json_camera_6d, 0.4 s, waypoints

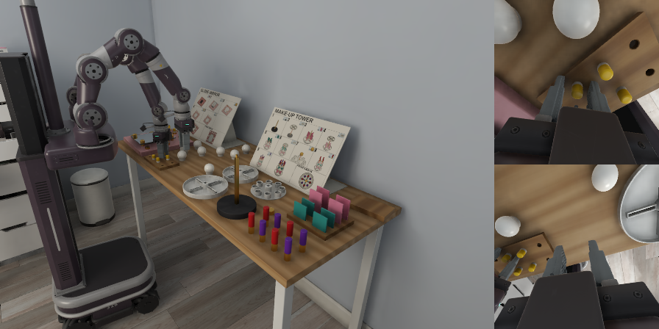R -275 -83 1374, -2 92 40, 50 35 -79, 36. L -413 -51 1547, -2 92 39, -21 38 -90, 36. Base. Camera 600, 1 -92 -40
{"right": {"position": [-0.275, -0.083, 1.374], "rotation": [0.864, -0.186, 0.468, 0.504, 0.349, -0.790], "gripper": 0.036}, "left": {"position": [-0.413, -0.051, 1.547], "rotation": [0.978, 0.097, -0.187, -0.210, 0.382, -0.900], "gripper": 0.036}, "base": [0.000, 0.000, 0.000]}

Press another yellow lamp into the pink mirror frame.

{"right": {"position": [-0.275, -0.083, 1.374], "rotation": [0.864, -0.186, 0.469, 0.504, 0.350, -0.790], "gripper": 0.036}, "left": {"position": [-0.413, -0.052, 1.546], "rotation": [0.978, 0.096, -0.187, -0.210, 0.382, -0.900], "gripper": 0.005}, "base": [0.000, 0.000, 0.000]}
